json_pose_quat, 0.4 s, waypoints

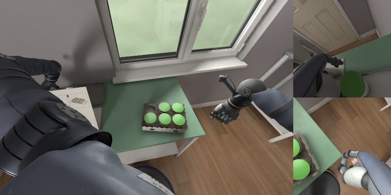R 501 -61 938, -55 32 -77, 66 -39 -64, 0, tips 33 78 95, 29 109 121, 5 40 64, -10 37 59, -22 38 54. L 143 823 862, 0 0 -100, 91 -41 0, 96, tips 15 9 124, 24 -102 126, 6 -104 125, -10 -40 66, -21 -39 60. Head 36 52. Camera 111 44 1438, 50 36 -78, 58 -81 0
{"right": {"position": [0.501, -0.061, 0.938], "rotation": [0.296, -0.816, -0.466, 0.171], "gripper": 0.000, "thumb": [0.033, 0.078, 0.095], "index": [0.029, 0.109, 0.121], "middle": [0.005, 0.040, 0.064], "ring": [-0.010, 0.037, 0.059], "little": [-0.022, 0.038, 0.054]}, "left": {"position": [0.143, 0.823, 0.862], "rotation": [0.001, -0.840, -0.543, -0.002], "gripper": 0.096, "thumb": [0.015, 0.009, 0.124], "index": [0.024, -0.102, 0.126], "middle": [0.006, -0.104, 0.125], "ring": [-0.010, -0.040, 0.066], "little": [-0.021, -0.039, 0.060]}, "head": [0.621, 0.902]}

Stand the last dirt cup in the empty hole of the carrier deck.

{"right": {"position": [0.501, -0.061, 0.937], "index": [0.029, 0.109, 0.122], "little": [-0.022, 0.037, 0.055]}, "left": {"position": [0.151, 0.820, 0.834], "rotation": [-0.001, -0.839, -0.544, -0.003], "gripper": 0.073, "thumb": [0.015, -0.004, 0.125], "index": [0.024, -0.093, 0.126], "middle": [0.006, -0.089, 0.125]}, "head": [0.619, 0.902]}
